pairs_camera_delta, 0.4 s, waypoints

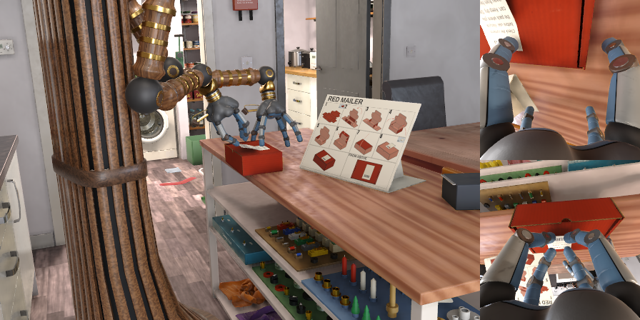R -4 -83 1952, 48 79 38, 41 -59 69, 30, tips 0 -26 179, 24 0 179, 0 24 179, -25 0 179. L 145 -70 2105, 14 99 -7, -84 16 52, 195, tips 0 110 179, 110 2 179, 0 -110 179, -110 0 179. Base. Camera 512, -5 -97 -24

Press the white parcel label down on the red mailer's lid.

R: position x=+2 y=+0 z=+1 rotation rx=-0.1 ry=+0.1 rz=+0.1 grip=+4 thumb thumb_x=+0 thumb_y=-2 thumb_z=+0 index index_x=+4 index_y=+0 index_z=+1 middle middle_x=+0 middle_y=+3 middle_z=+0 ring ring_x=-2 ring_y=+0 ring_z=+0 | L: position x=+2 y=+3 z=+2 rotation rx=+1.1 ry=-0.1 rz=-0.7 index index_x=-29 index_y=-3 index_z=+7 middle middle_x=+0 middle_y=+0 middle_z=+0 ring ring_x=+0 ring_y=+0 ring_z=+0
